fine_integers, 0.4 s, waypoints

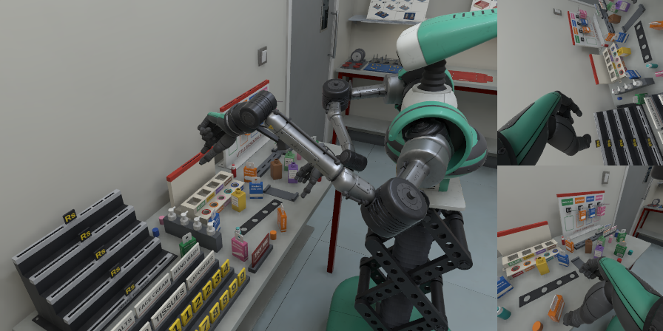R 363 121 981, 54 23 -81, 40 -92 0, 84, tips 15 -3 125, 21 96 125, 4 96 125, -12 97 122, -28 97 106. L 536 452 1250, 64 27 -72, -38 92 1, 24, tips 15 -20 124, 15 -74 126, 6 -43 74, -10 -40 66, -22 -39 59. Base. Camera 162 1148 1675, 30 -81 -51, -94 -34 -3
36337,12096,98130,-28166,-5839,-9208,8382,1504,-274,12458,2125,9621,12505,354,9595,12515,-1242,9699,12169,-2797,9703,10575,53600,45246,124959,-4603,23383,1944,2372,1455,-2002,12415,1488,-7406,12572,631,-4341,7382,-985,-4020,6609,-2150,-3872,5930,0,0,0

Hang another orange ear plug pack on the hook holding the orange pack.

38385,14650,94111,-28007,-6022,-9214,8371,1509,-263,12461,2121,9698,12545,357,9615,12515,-1239,9718,12166,-2792,9720,10567,53608,45235,124964,-4601,23385,1936,2402,1468,-1990,12415,1528,-7385,12497,628,-4405,7352,-993,-4046,6551,-2128,-3859,5928,13,8,2
